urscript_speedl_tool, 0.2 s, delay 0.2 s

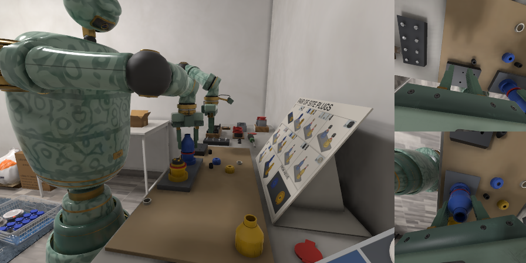R -36 208 695, 0 100 0, 97 0 23, 49. L 65 192 886, 0 100 0, -19 0 -98, 30. Camera 303, 0 22 98, 100 1 0

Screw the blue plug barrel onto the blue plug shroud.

speedl(in_tool([-0.001, -0.002, 0.001, 0.01, 0.00, 2.19]), a=5) # right
rq_move(165) # right
speedl(in_tool([0.000, 0.000, 0.000, 0.00, 0.00, 0.00]), a=5) # left
rq_move(187) # left
